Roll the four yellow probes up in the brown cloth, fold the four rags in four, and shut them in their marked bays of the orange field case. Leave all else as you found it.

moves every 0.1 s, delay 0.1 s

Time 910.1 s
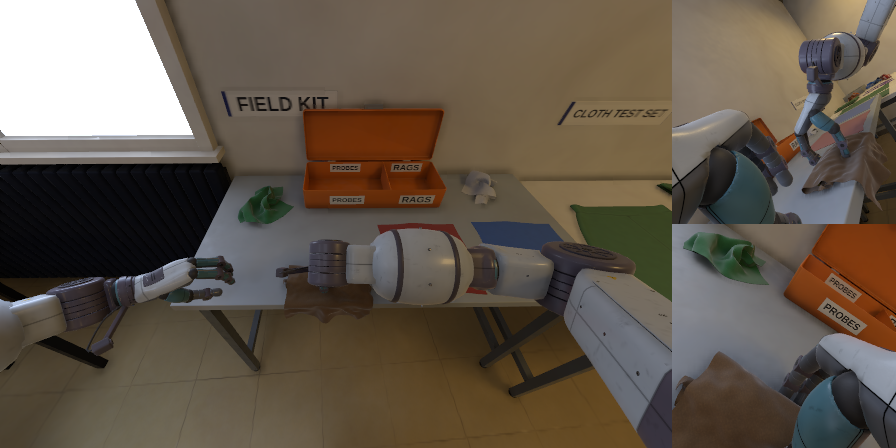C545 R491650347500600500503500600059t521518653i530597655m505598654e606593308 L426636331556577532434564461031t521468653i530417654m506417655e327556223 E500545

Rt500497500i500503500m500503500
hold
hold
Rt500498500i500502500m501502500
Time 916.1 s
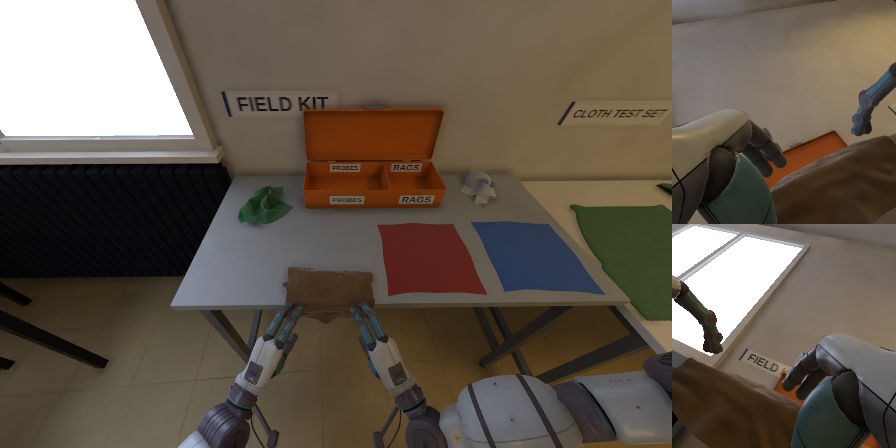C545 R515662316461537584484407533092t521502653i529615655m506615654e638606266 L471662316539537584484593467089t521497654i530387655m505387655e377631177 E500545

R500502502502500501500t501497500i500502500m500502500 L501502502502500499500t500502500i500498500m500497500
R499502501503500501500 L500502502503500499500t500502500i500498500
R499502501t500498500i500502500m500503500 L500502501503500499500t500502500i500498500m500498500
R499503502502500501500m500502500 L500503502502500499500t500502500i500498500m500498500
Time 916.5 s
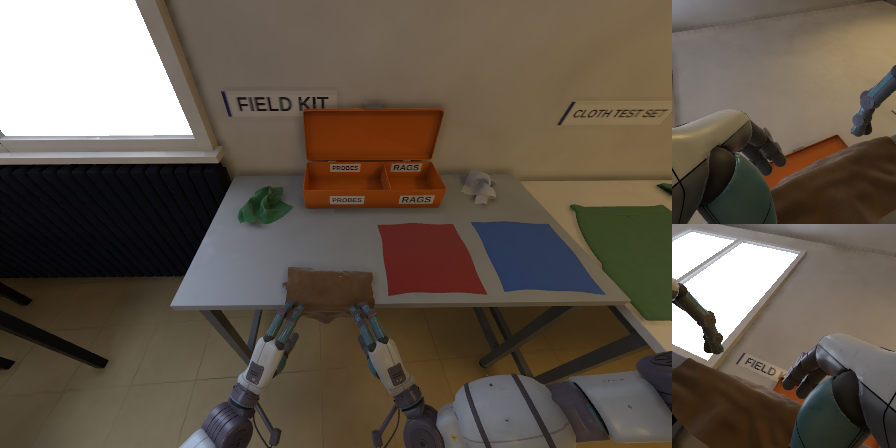C545 R515663316460533586486406530098t521499653i530617655m506617654e637607266 L471663316540533586486594470095t521500653i530385655m505384655e378632179 E500545

R500502502502500501500t500498500i500502500m500502500 L500502502502500499500t500502500i500497500m500497500
R500503501502500501500 L500502502502500499500t500502500
R500502502502501501500t500498500i500503500m500502500 L501502502502500499500t500502500i500498500m500498500
R499502502503501501500 L501503501502500499500t501502500i500498500m500498500
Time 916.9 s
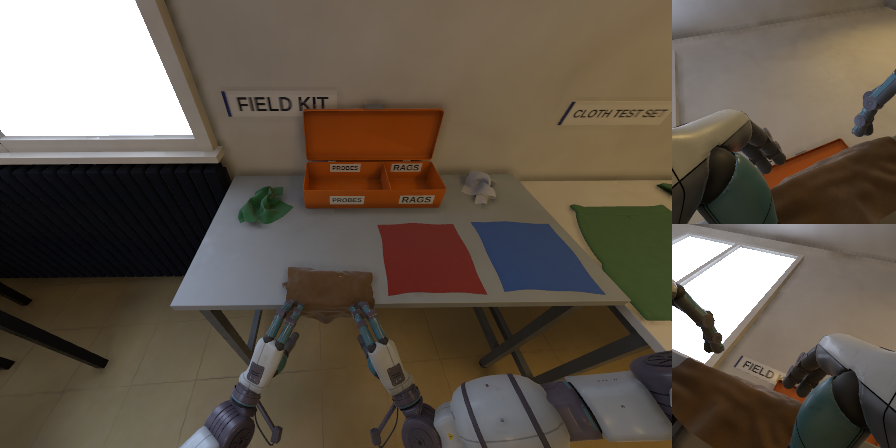C545 R515664317460530586487405527102t521496653i530619655m506619654e636609266 L471663317540530586487595473100t521502653i530382655m505382655e378633181 E500545

R499502502503500501500t500498500i500502500m500503500 L500503501502500499500t501502500i500498500m500498500
R500502501502500501500 L500502502502500499500t500502500i500498500m500498500
R500502502502500501500t500498500i500501500m500502500 L500502502502500499500t500502500i500498500m501498500
R500502503502500501500 L500502503503500499500t500502500m501498500
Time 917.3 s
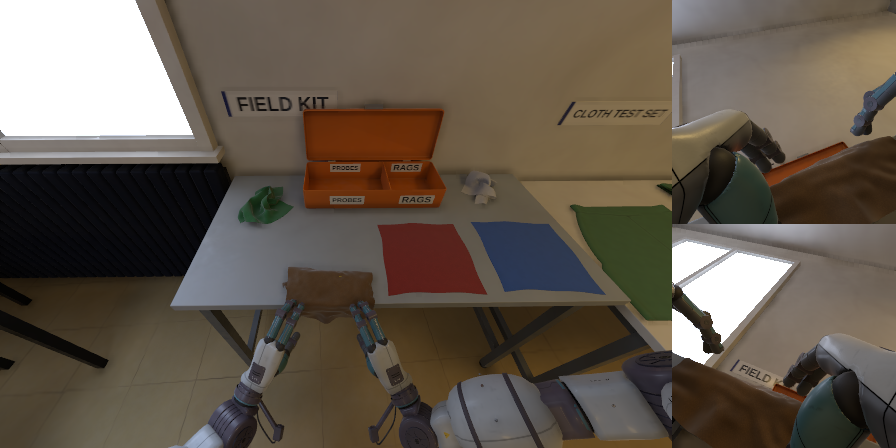C545 R515664318460526588489403524108t521494653i530622655m505622654e634611267 L471664318541526587489596476106t521505653i530378655m506379655e379634183 E500545

R499502504502500501500 L500502504
R499502505501500501500 L500501506e500503508
R500501506 L500501506501500500500e500502507
R501500506 L500500506e500502506
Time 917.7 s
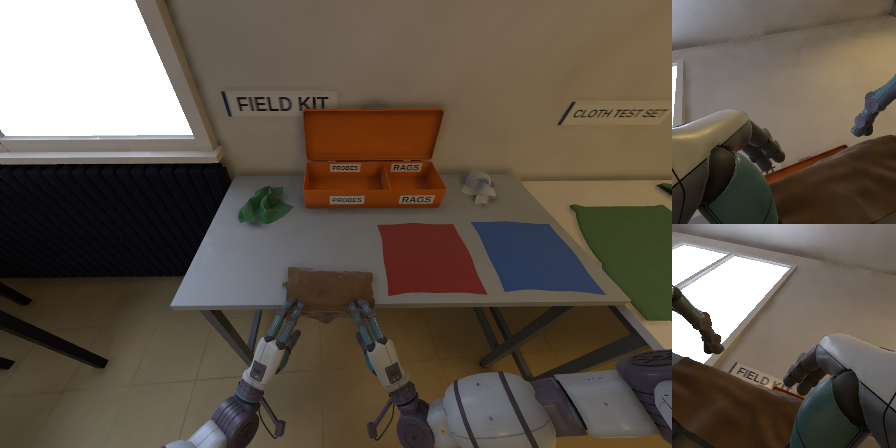C545 R515665319459524588490403522109t521493653i530622655m505622654e633611267 L471665319541524588489597478109t521507653i530378655m506378655e379635185 E500545

R501499506501500500500 L500500506e501502505
R500500506 L500500506500500499500e501502505
R500500506i500501500 L500500506
R500500506i500500499 L500500506
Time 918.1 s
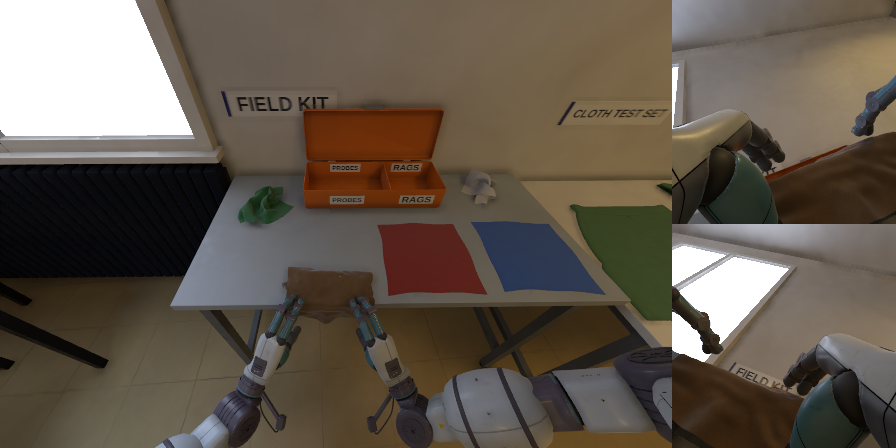C545 R515665322459523588490403521109t521493653i530623655m505622654e632611268 L471665322541523588490597479109t521507653i530378655m506378655e379636188 E500545

R500501506 L500501506
R500500507501500501500 L500500506
R500500506e498499505 L500500506501500500500
R500500506i500500501e498498505 L500500506
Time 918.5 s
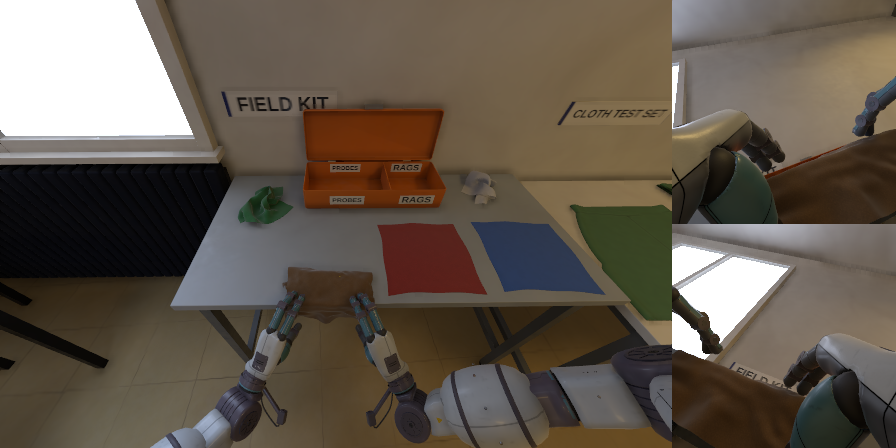C545 R515665325459522589491402520109t521493653i530622654m505622654e632611269 L471665325541523588490597479109t521507653i530378655m506378655e380637190 E500545

R500500506t500501500e499498504 L500500506
R500500506 L500500506
R500500506 L500500506
R501500506 L499499506t500499500
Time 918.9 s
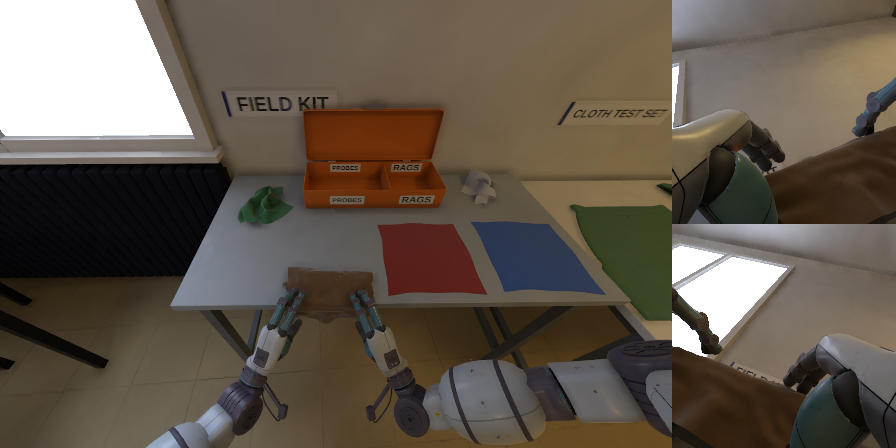C545 R515665327459522589491402520108t521494653i530622655m505622654e631611271 L471665327541522588490598480109t521507653i530378655m506378655e381638192 E500545

R501501506501500500500 L499500506501500500500
R500501506 L500500506
R500500506t500501500m500498500 L500500506t500499500i499501500m500501500
R500498505t500504500i500496500m500496500 L500499505i499502500m500499500
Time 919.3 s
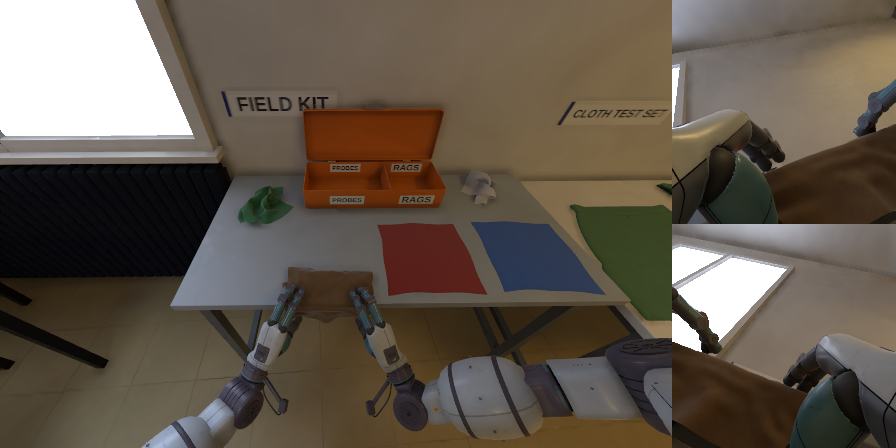C545 R515665329459521589491402519108t521494653i530622655m505622654e631611271 L471665329541521589490598481108t521506653i530378655m506378655e381639194 E500545

R500496503t500504500m500495500 L500497503500500499500t500495501i500503501m500501500
R500495500t500504500m500495500 L500496500t500499500i500500499
R500495497t500504500i500497500m500495500 L499495497t500497500i500503500m500504500
R501496496t500504500m500495500 L499496495t500498499m500507499
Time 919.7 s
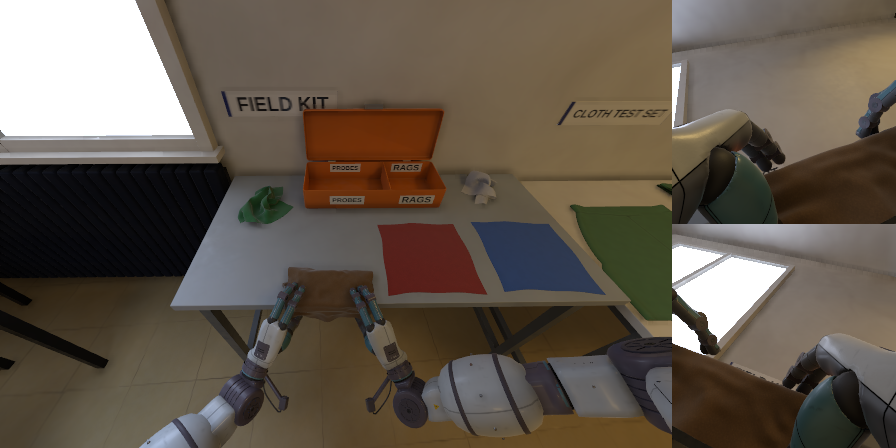C545 R515663330459521589491402519098t521499653i530618655m506617654e631610272 L471664330542521589491598481103t522503654i530380655m506379655e381639194 E500545

R500497495499500500500t500504500i500497500m500495500 L500497495499500501500t500496500i500505500m500505500
R500498494t500504500i500497500m500496500 L500497495t500496500m500505500
R500498494499500499500m500496500 L500497494499500501500t500495500i500504500m500505500
R501498494t500503500i500497500 L500498494i500504500m500505500
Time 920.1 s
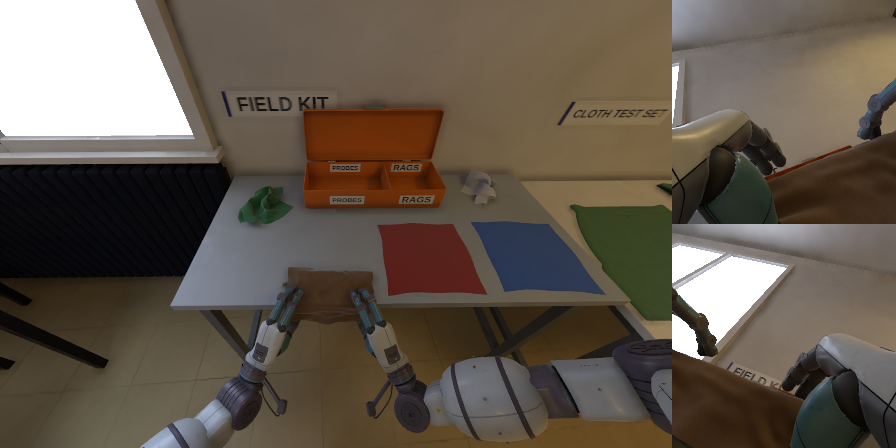C545 R515662328459522589491402520088t521504654i529614655m506611654e632609271 L471662328541522588490598480092t522498654i530386655m506386655e380638192 E500545

R500497494499500500500t500503500i500497500m500496500 L500498494499500500500t500496500i500504500m500505500
R500497494499500500500t500503500i500497500 L500497494499500500500t500496500i500504500m499505500
R499497495499500499500t500503500i500497500m500496500 L500497494498500501500t500496500i500504500m499505500
R500498495498500499500t500503500i500497500e503496501 L500497495t500496500i500504500m500504500
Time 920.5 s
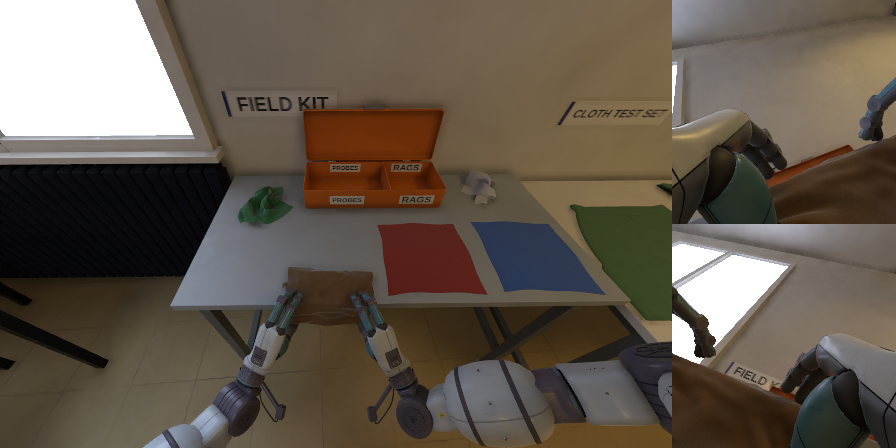C545 R515661326459524588490403522081t522507654i529611655m506607654e634609269 L471661326541524588490597478081t522493653i530391655m506393654e380637190 E500545

R500497494t500503500i500497500m500496500 L501497495498500501500t500496500i500504500m500504500
R500497494498500499500t500503500i500497500 L501497494t500496500i500504500
R500497494498500499500t500504500i500497500m500496500 L500498494498500501500t500496500i500504500m500504500
R500497495498500499500i500497500 L500497494498500501500t500496500i500505500
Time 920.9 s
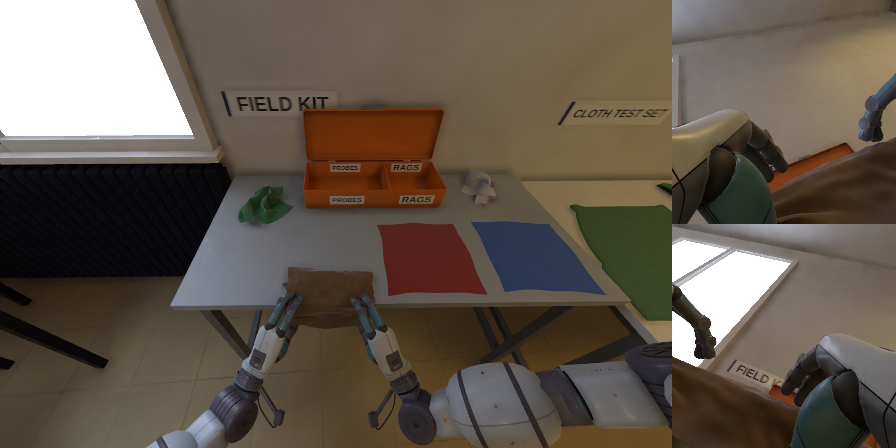C545 R515660323460527588489404524073t522511653i529607655m506603654e635607269 L471660323541527587488596476072t522488653i529396655m506397655e379635187 E500545

R500497495498500499500t500504500i501496500m500497500 L500497495498500501500t500496500i500505500m500504500
R500497495498500499500t500504500m500497500 L500497494498500501500t500496500i500504500
R500498494498500499500t500504500i500496500m500496500 L500498495498500501500t500496500i500504500m500504500
R499497495498500499500t500503500i500496500 L500497495498500501500t500496500i500504500
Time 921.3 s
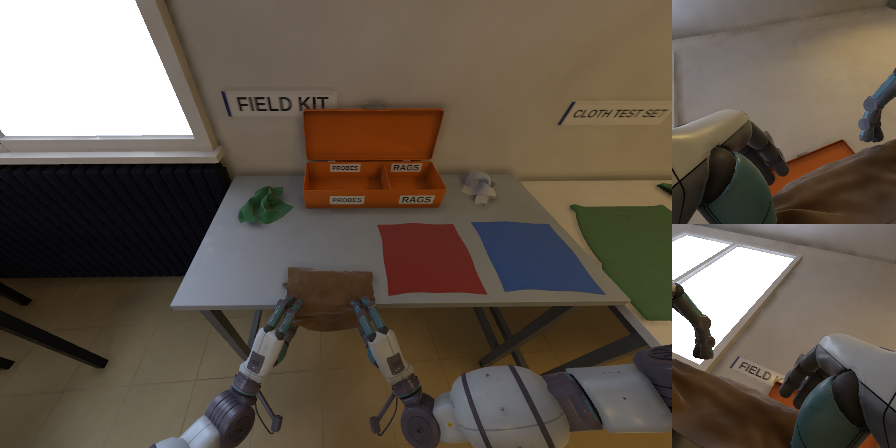C545 R515659321460530587487405527064t522516653i530603655m506599654e636606268 L471659321540530586487595473062t522484653i529401655m506401655e378634184 E500545

R500498496498500499500t500504500i500496500m500496500 L500498496498500501500t500496500i500504500m500504500
R500498497498500499500i500495500m500496500 L500498496498500501500t500496500i500504500m500504500
R500499497498500499500t500504500i500495500m500496500 L500498497498500501500t500496500i500504500m500505500
R500498497498500499500t500504500i500494500m500496500 L500498497498500501500t499496500i500504500
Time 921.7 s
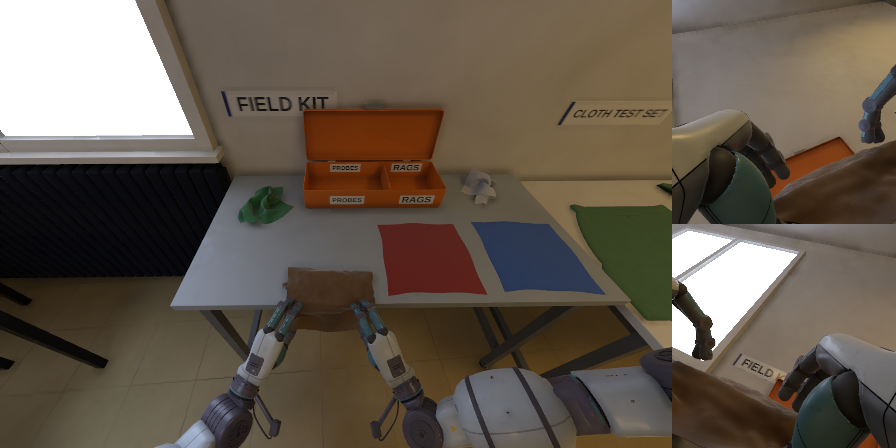C545 R515659319461533586486406530055t522520653i530597655m506594654e638606267 L471659319540533585486594470052t522479653i529406655m506406655e378633181 E500545

R501498497498500499500t500504500i500494500m500496500 L500499497498500501500t499496500i500504500m500504500
R500498497497500499500t500504500i500494500m500496500 L500498497498500501500t500496500i501504500m500503500
R500498497t500504500i500494500m500496500 L500498497498500501500m500501500
R500498497498499499500t500505500i500495500m500497500 L500498497497500501500t501490498i500507499m500504499
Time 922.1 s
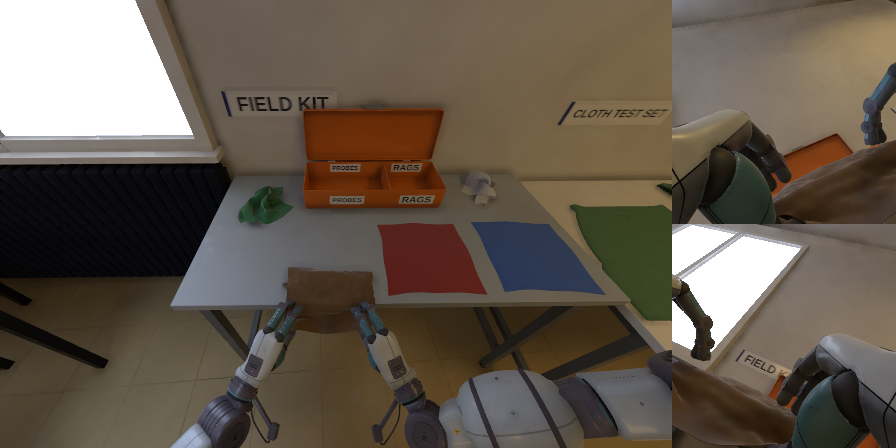C545 R515658318462537585485407534044t522524654i530589655m506588654e639604266 L471658318539536584484593467043t521474653i530412655m506411655e378632179 E500545

R500499497498499499500t500505500i500495500m500496500 L500499497t500498500i500503500m500503500
R500498498498500499500t500505500m500496500 L500498497498500501500t500497500i500503500m500505500
R500498497498500499500t500505500i500496500m500496500 L500499497498500501500t499498500i500503500m500504500
R500498497498500499500t500505500i500497500m500496500 L500498497498500501500t500496500i500504500m500505500
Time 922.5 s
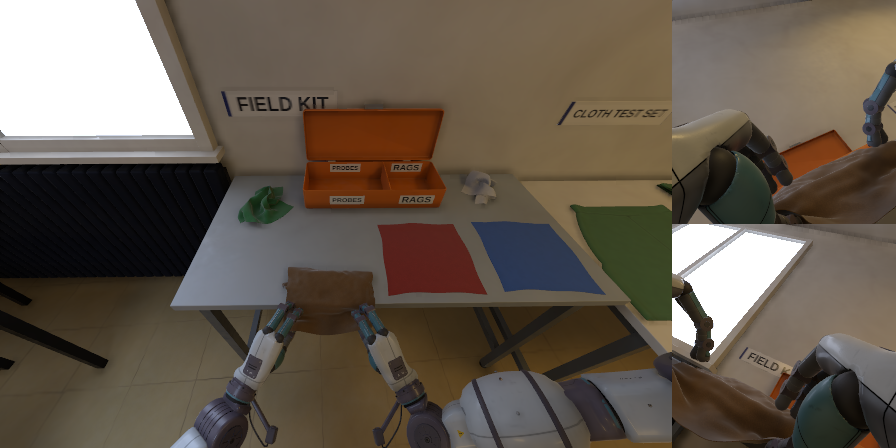C545 R515657317462540583483408536033t522530654i530584655m506584654e640603266 L471657317539540583483592464033t522470653i530416655m506415654e378631176 E500545

R500499497498500499500t500503499i500497499m500499500 L499498498498500501500t500496500
Rt500506498i500494498m500498499 Lt500500501i500501500m500500501
R500499499499500500500t499500500i500499500m499500500 L500500499t500494499i500505499m500502499
R500500500t500502500i500498500m500499500 Lt500499500i499500500m500501500
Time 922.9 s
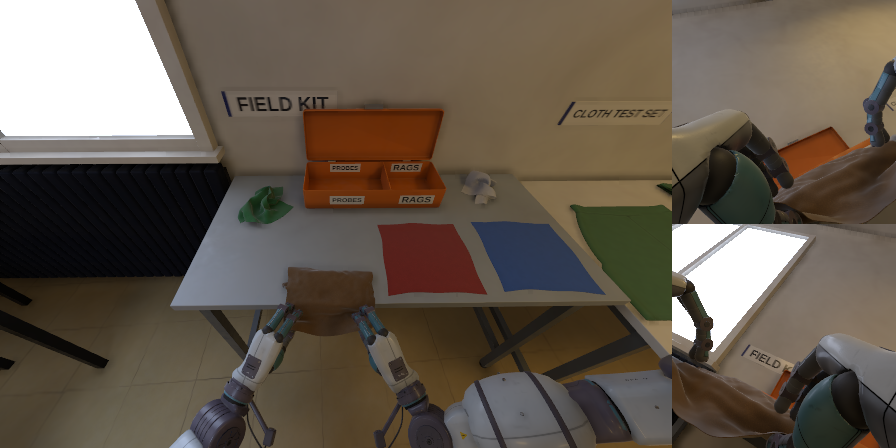C545 R515657316462542583482409538023t522536652i530578654m506581654e641603265 L471657316538542582482591462027t522466653i530420654m506419655e378630174 E500545

Rt500505499i500497499m500498499 Lt500499500i500499500
Rt500500501i500502500m501500500
Rt500498501m500501501
Rm500501501
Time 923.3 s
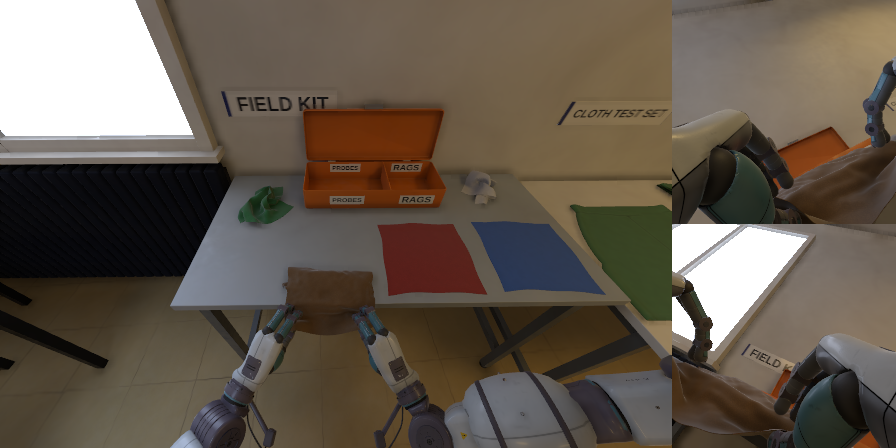C545 R515657316462542582482409538022t522537653i530578654m506580654e641602265 L471657316538542582482591462024t522465653i530420654m506420655e378630174 E500545

Rt500499500
Rt500502500i500500501m500498500 Lt500498500i500501500m500502500
R500499501t500503499i500501500m500499499e500498504 L500499501499500500500i500501500m500501500
R500498501499500500500t500509498i500496499m500497499 L500498501t500492498i500504499m500503499e500500500
R500498502t500503500i500496500m500497500 L500498501t500498500i500502500m500503500e501500499
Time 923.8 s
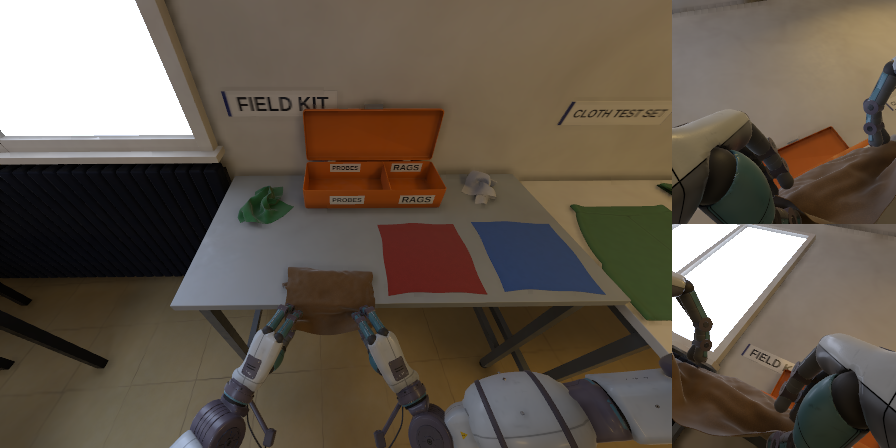C545 R515657316462542582482409538022t522538653i530580654m506579654e641602265 L471657316538543582482590461022t522463653i530421654m506421655e379630174 E500545

R500498501499500499500t500499500i500499500m500501500 L500498501499500501500t500497500i500503500m500505500e501500499
R500498501499500499500t500506499i500495499m500498500 L500498502i500502501e502501498
R500498501t500501500i500498500m500498500 Lt500497500i500503500m500504500e502501498
R501498502499500500500t500502501i500497501m500496501 L500498501499499500500t500497500i500504500m500504500e502501498
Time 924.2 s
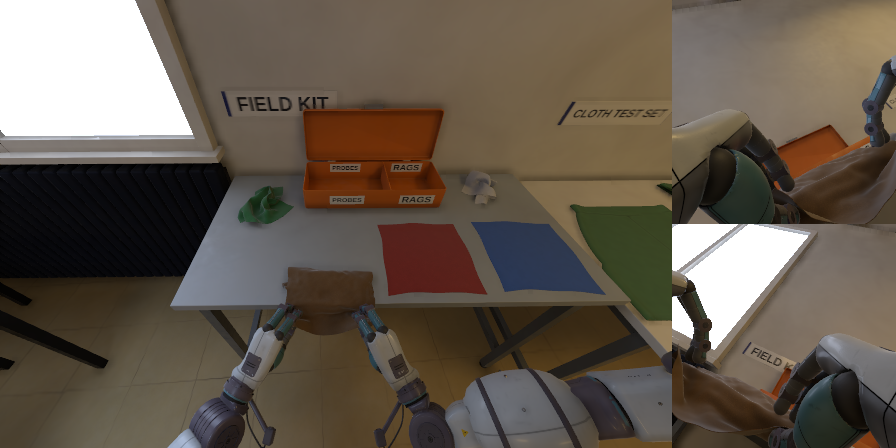C545 R515656317462544582481410540013t522543652i530575654m506577654e642601266 L471656317538544581481590460013t522459653i530424655m506426654e379630174 E500545

Rt500501501i500498501m500496501 L500498501t500497500i500505500m500505500e502501498
R500498501499500500500i500495500m500495500 L500497501499500500500t500497500i500504500m500505500e502501498
R500497501t500504500i500494500m500494500 L500498501499500501500t500497500i500505500m500505500e502500498
R500498501t500504500i500494500m500494500 L500499501t499497500i500505500m500505500e502500499
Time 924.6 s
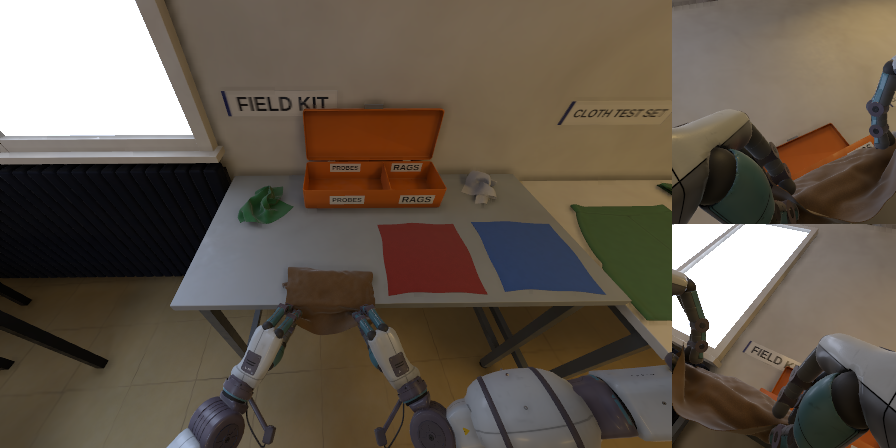C545 R515655317462545581481411541007t522544653i530572655m506572655e642600266 L471655317538545581481589459004t522455653i530429655m506432655e380631173 E500545

Rt500504500i500494500m500494500 Lt499497500i500505500m500505500e501500500
Rt500504500i500493499m500494499 Lt500497500i500505500m500505500
Rt499504500i500493499m500494499 Lt500496501i500505500m500504500
Rt499505500m500495500 Lt500496500i500506499
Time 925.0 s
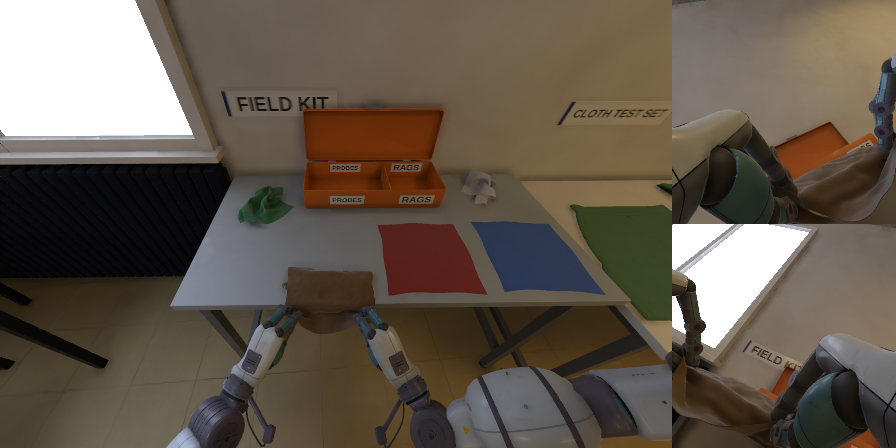C545 R515655317462545581481411541000t522548654i530565655m506564654e642600266 L471655318537546581481589459000t521453653i530434655m506438655e380631173 E500545

Rt500507499 Lt500494500
Rt501509497i499493497m500498499 Lt500494498m500502499
Rt502518494i499487495m500495497 Lt501485495i499510496m500505497
Rt503526490i499481493m501492496 Lt503477492i499516494m501508496
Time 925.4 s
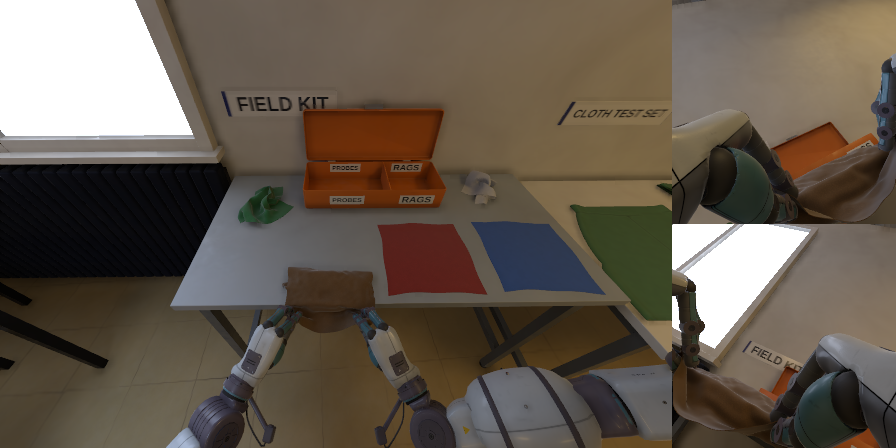C545 R515655317462545581481411541000t521549654i530565655m506561655e642600266 L471655318537546581481589459000t521452654i530436655m505439655e380631173 E500545

Rt503527490i499480492m501492496 Lt503472489i498519492m501509495
Rt503527489
Ri494483493
Ri491487494
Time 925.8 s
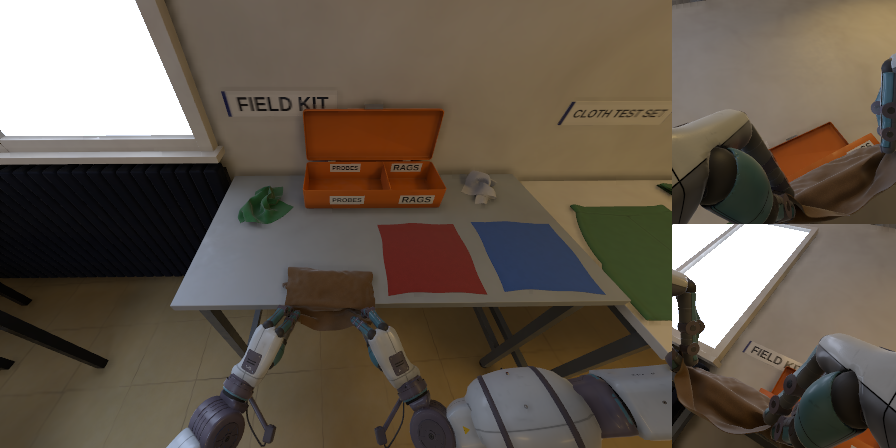C545 R515655317462545581481411541000t521550654i537560654m506561654e642600266 L471655318537546581481589459000t518451654i525435655m505439655e380631173 E500545

hold
Ri494486494
Ri499483493
hold
